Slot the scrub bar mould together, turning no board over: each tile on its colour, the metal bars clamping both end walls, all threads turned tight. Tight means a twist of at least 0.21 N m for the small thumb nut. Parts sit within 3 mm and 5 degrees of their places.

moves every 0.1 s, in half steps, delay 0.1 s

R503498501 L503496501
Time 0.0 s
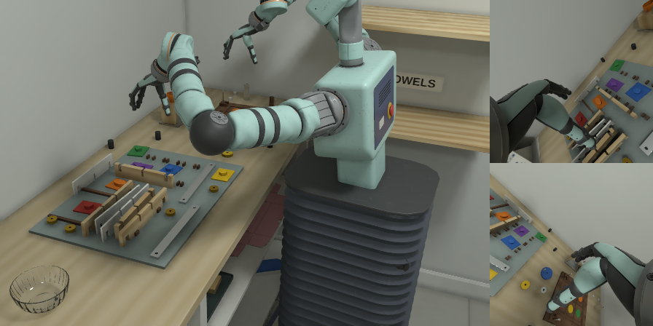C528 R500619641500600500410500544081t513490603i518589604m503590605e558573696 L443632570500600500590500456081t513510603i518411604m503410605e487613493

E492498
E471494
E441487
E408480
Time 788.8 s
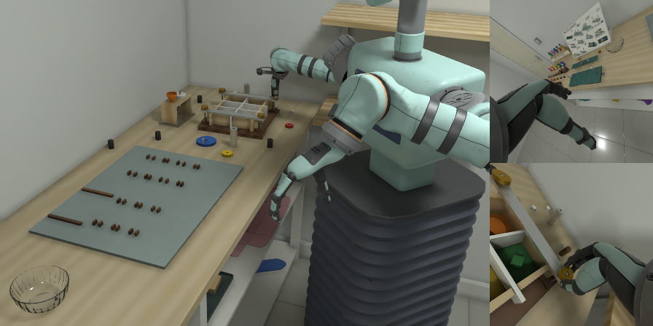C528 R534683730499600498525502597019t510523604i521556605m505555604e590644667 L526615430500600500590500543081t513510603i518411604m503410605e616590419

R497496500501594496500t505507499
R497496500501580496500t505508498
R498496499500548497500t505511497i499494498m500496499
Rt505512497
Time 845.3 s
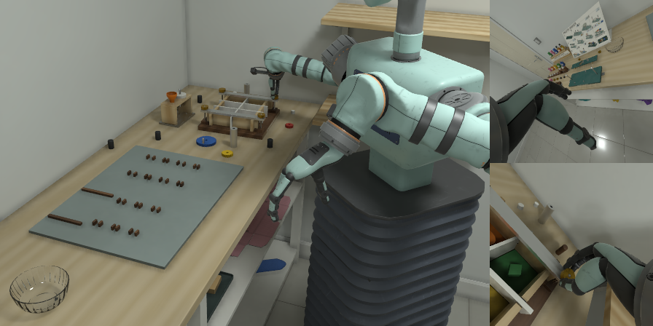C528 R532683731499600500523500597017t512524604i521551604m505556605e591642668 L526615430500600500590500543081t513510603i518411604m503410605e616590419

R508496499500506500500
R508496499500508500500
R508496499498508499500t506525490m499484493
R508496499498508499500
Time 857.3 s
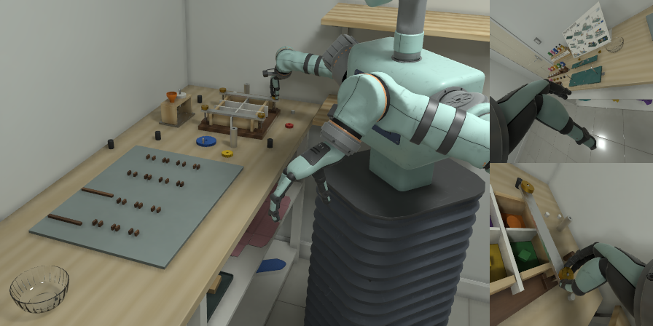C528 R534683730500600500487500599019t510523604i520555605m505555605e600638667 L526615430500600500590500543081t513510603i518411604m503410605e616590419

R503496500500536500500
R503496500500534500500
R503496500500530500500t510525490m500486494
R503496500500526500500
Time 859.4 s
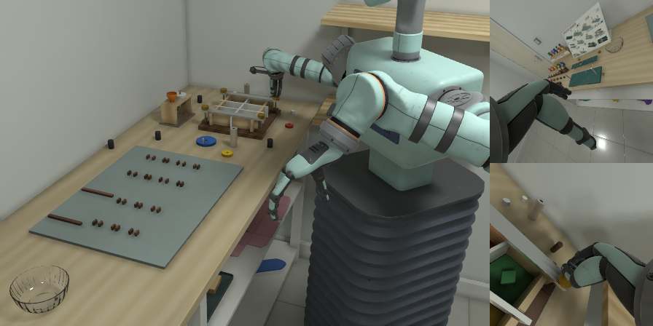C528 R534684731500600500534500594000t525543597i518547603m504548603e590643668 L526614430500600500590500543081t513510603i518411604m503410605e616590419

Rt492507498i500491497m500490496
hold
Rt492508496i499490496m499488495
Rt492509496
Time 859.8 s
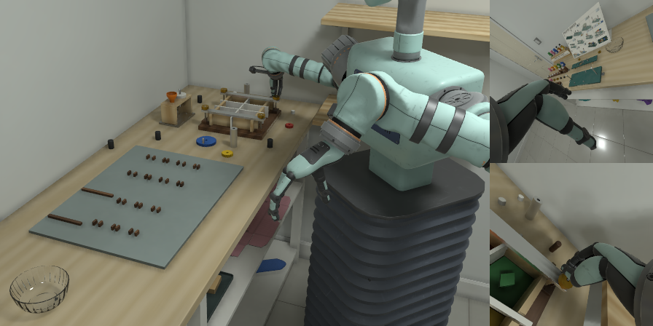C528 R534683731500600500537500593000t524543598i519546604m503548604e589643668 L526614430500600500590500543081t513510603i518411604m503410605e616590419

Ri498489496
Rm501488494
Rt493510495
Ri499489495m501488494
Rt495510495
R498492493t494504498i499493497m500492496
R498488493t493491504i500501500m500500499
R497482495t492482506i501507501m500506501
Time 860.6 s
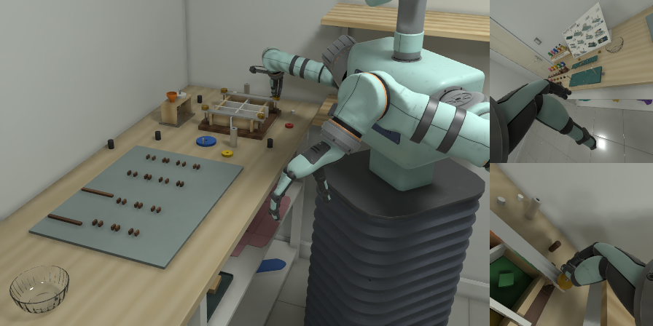C528 R535683731500600500537500593000t524543599i519546604m506547604e589643668 L526614430500600500590500543081t513510603i518411604m503410605e616590419

R497476495t492482506i502507501m500507501
R499476494t491484505m500506501
R500480497t494492501m500502500
R502488501t496497500i500501500
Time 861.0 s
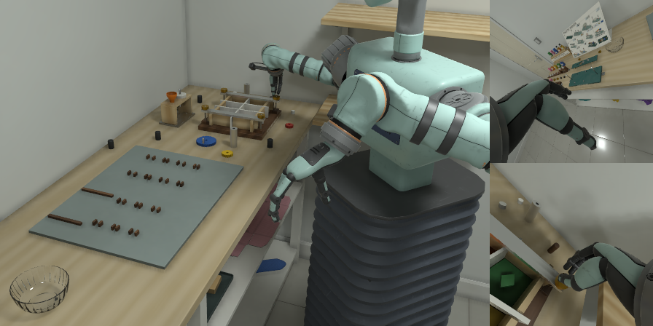C528 R534679730500600500537500593015t515526605i520553605m506554605e589642669 L526615430500600500590500543081t513510603i518411604m503410605e616590419

R502494501t498500500
hold
hold
R501494498t500498500i500503500m500503500
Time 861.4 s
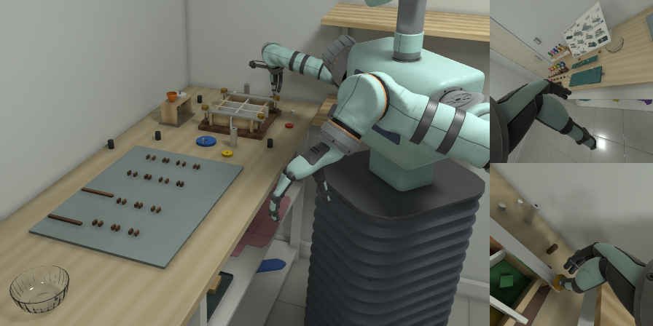C528 R534678731500600500537500593016t512525605i520554605m506554605e589642669 L526615430500600500590500543081t513510603i518411604m503410605e616590419

Rt500492500i500508500m500508500
Rt500488500i500511500m500511500
Ri500509500m500509500
hold
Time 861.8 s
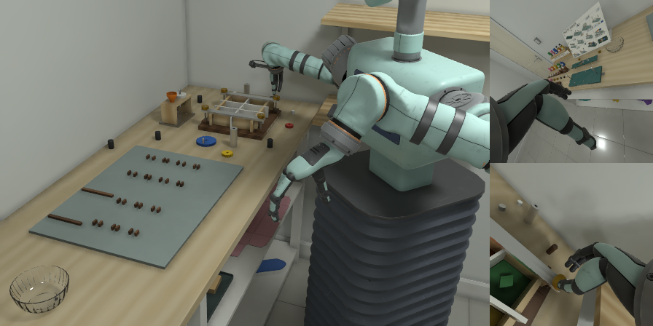C528 R534678731500600500537500593033t512517605i520562605m506562605e589642669 L526615430500600500590500543081t513510603i518411604m503410605e616590419

hold
hold
hold
hold
R504496493
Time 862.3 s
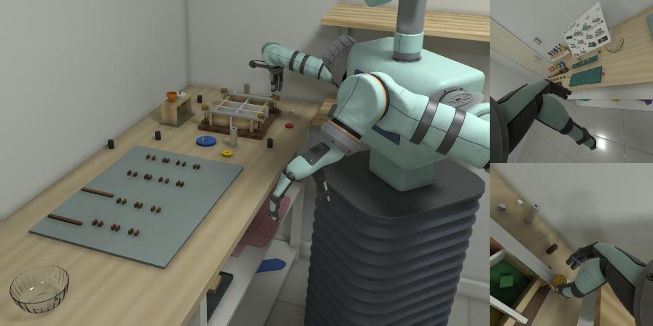C528 R534678731500600500537500593040t512513605i520565605m506566605e589642669 L526615430500600500590500543081t513510603i518411604m503410605e616590419

R504496485
R505496488
hold
hold
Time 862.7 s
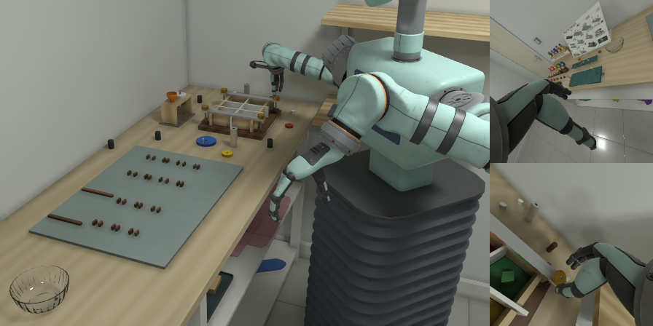C528 R535678729500600500537500593040t512513605i520565605m506566605e590643668 L526615430500600500590500543081t513510603i518411604m503410605e616590419

hold
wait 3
R500510500t500503500i500498500m500498500
R500522500t501510499i500496500m500496500
R503522500t500504500i500498500m500498500
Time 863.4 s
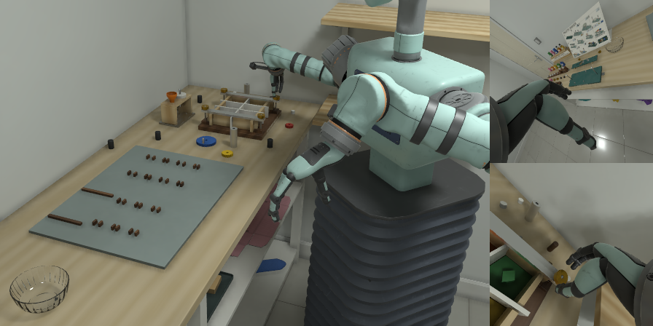C528 R534680729500600500537500593035t513516605i520564605m506564605e590644668 L526615430500600500590500543081t513510603i518411604m503410605e616590419

R503516500t500506499i500498500m500498500
R501508498t500498500i500498500m500498500
hold
Ri500499500m500499500
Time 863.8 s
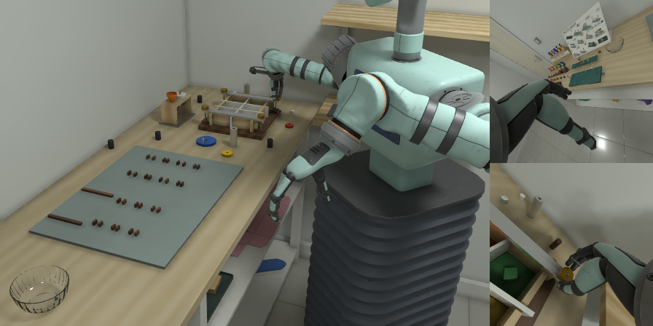C528 R534683729500600500537500593030t513519604i520561605m506561605e590644667 L526615430500600500590500543081t513510603i518411604m503410605e616590419

Rt500499500
Rt500497500i500503500m500503500
R502496501t500496500i500504500m500504500
R502494501t500497500i500503500m500503500
R500488500
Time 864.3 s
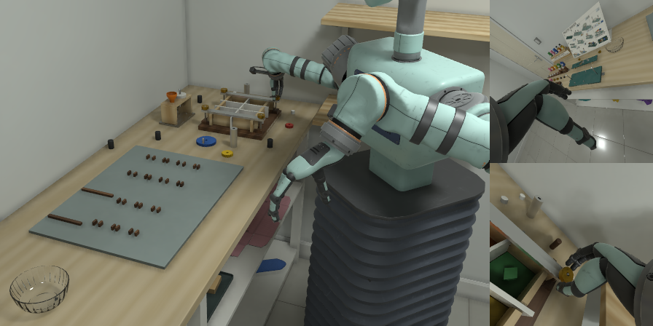C528 R534683729500600500537500593035t513516604i520563605m506563605e590644667 L526615430500600500590500543081t513510603i518411604m503410605e616590419

R501484498
Re503490505
hold
R500496500
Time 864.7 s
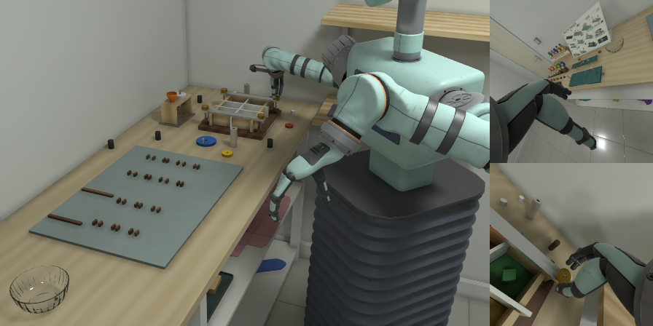C528 R535681729500600500537500593037t513514604i520564605m506564605e590643668 L526615430500600500590500543081t513510603i518411604m503410605e616590419

hold
R500494500t500499500i500501500m500501500
R501484498
R498470499500498500500
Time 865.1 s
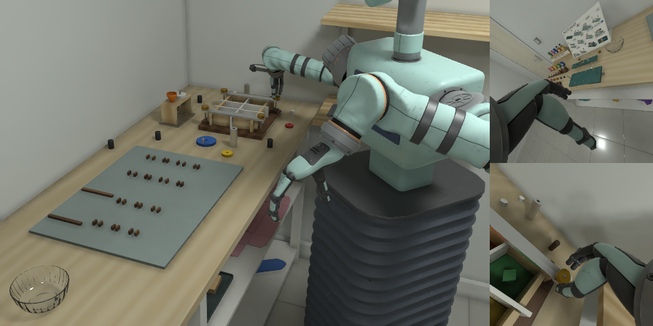C528 R534680729500600500537500593038t512514604i520565605m506565605e590643668 L526615430500600500590500543081t513510603i518411604m503410605e616590419

R488462498500490500500t500499500
R478462498500478500500
R470474496500470500500
R463488495500466500500
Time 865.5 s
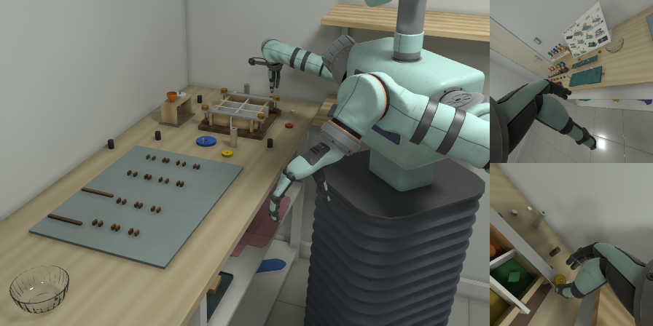C528 R530673728500600500523500597039t512513604i520565605m506565605e590639670 L526615430500600500590500543081t513510603i518411604m503410605e616590419

R461496497500464500500
R461498497500464500500
R461496497499464502500
R463496495499464502500
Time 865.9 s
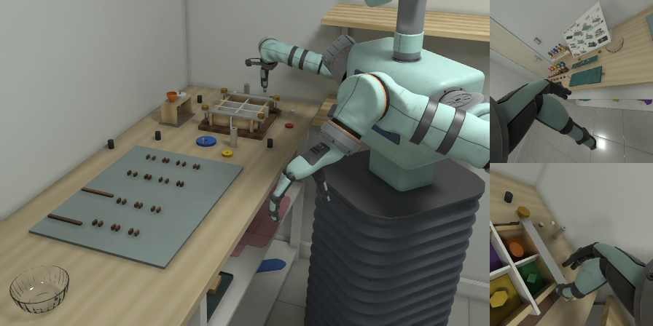C528 R521673728500600500495500600039t512513604i520565605m506565605e588638671 L526615430500600500590500543081t513510603i518411604m503410605e616590419

R463498495500464500500
R463498495500464500500
R463496495500464503500
R461496497500466503500
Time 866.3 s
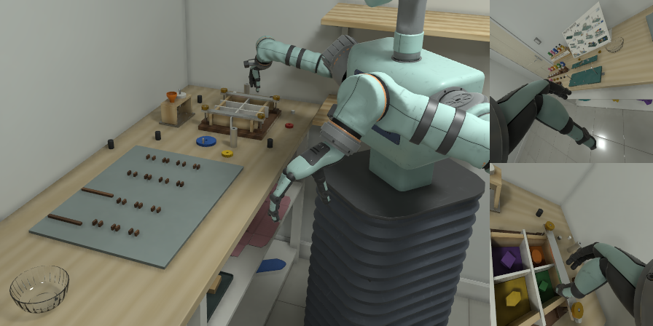C528 R513673727501600500471500596039t512513604i520565605m506565605e587637672 L526615430500600500590500543081t513510603i518411604m503410605e616590419

R461496497500466500500
R463496495500464500500
R464496496499464502500
R463496495499464502500
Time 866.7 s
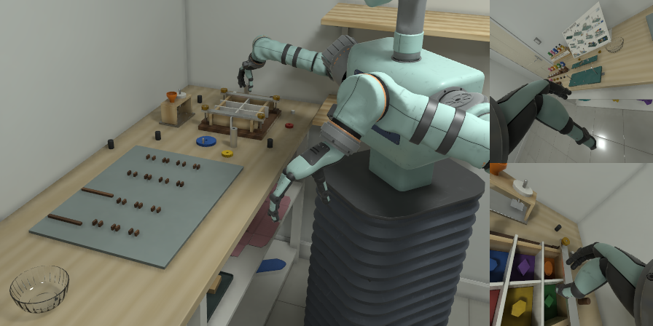C528 R503673726501600500443501582039t512513604i520565605m506565605e582636673 L526615430500600500590500543081t513510603i518411604m503410605e616590419

R460496495502464501500
R461498497502464501500
R464496496500466500500
R467496496500468500500
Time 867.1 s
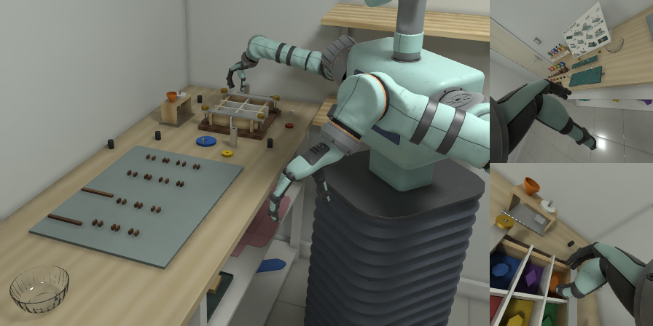C528 R494673725501600500423500564039t512513604i520565605m506565605e576635674 L526615430500600500590500543081t513510603i518411604m503410605e616590419

R474496497499474502500
R484496497499482502500
R494496498
hold
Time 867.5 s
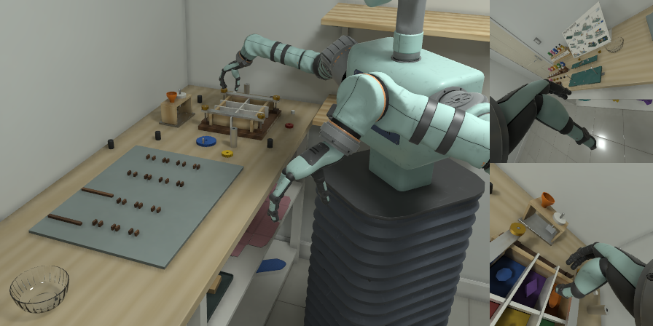C528 R490673725500600499415500552039t512513604i520565605m506565605e571634675 L526615430500600500590500543081t513510603i518411604m503410605e616590419

hold
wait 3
R503498500
hold
R504496498
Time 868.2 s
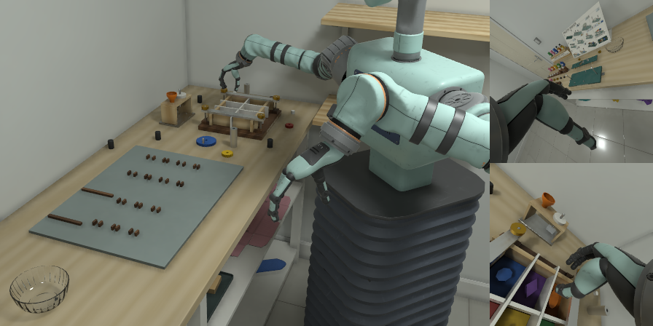C528 R490673725500600499415500552039t512513604i520565605m506565605e572635675 L526615430500600500590500543081t513510603i518411604m503410605e616590419

hold
B500499500
B499490500
B496476499
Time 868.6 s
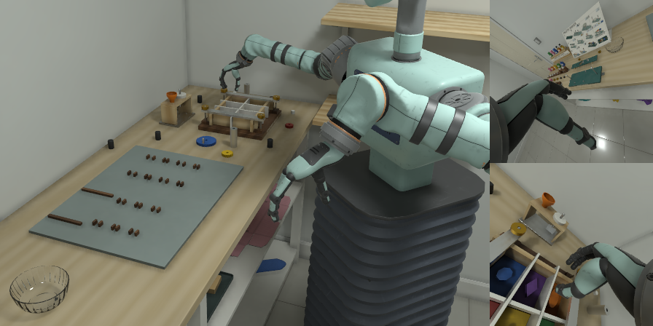C528 R490672725500600500415500552039t512513604i520565605m506565605e571635676 L526615430500600501590500543081t513510603i518411604m503410605e616590421

R498504509 B494462499
B494456499
B494458499
B495468499
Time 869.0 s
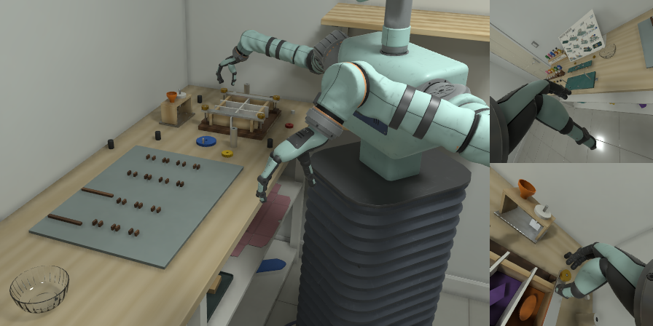C528 R485675745500600499415501553039t512513604i520565605m506565605e566635693 L519614451500600499591500542081t513510603i518411604m503410605e610590438

B498484500
hold
hold
hold
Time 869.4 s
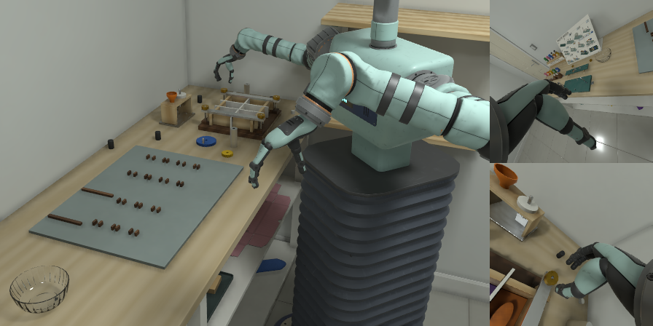C528 R484673748500600499415500553039t512513604i520565605m506565605e566634697 L519615453500600500591500542081t513510603i518411604m503410605e610590442

hold
R496512515498500499500
hold
hold
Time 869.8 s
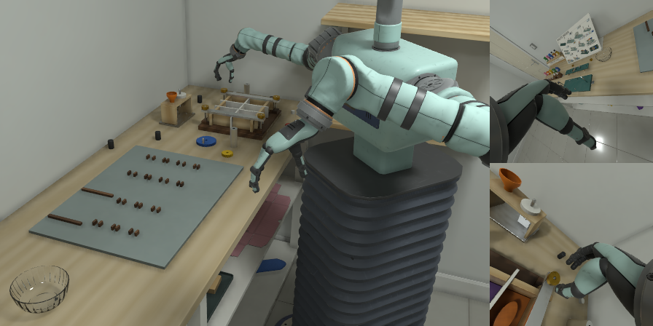C528 R484674748500600500415501553039t512513604i520565605m506565605e565634697 L519615453500600500591500542081t513510603i518411604m503410605e609590441

hold
hold
R501510493t500502500i500498500m500498500
R498528496t500503500i500499500m500499500
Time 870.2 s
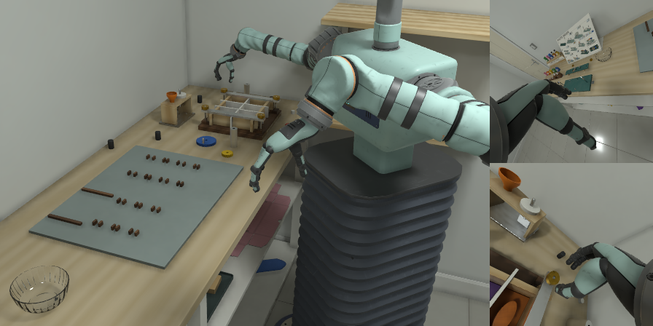C528 R484674747500600500415500553039t512513604i520565605m506565605e565635697 L519615452500600500591500542081t513510603i518411604m503410605e609590442

R498532499t501512499i499495500m500495499
R500528500t500501500i500499500m500499500
R501522498502500501500t501510498i499494499m500494499
R503516497t500498500i500499500m500499500
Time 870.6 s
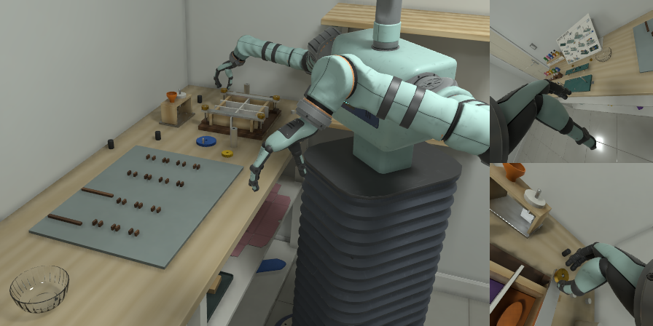C528 R483682747500600500415500553029t513520604i520561605m506562605e565638695 L519615453500600500591500542081t513510603i518411604m503410605e609590442

R503506497
R501500498t500496501m500501501
hold
hold
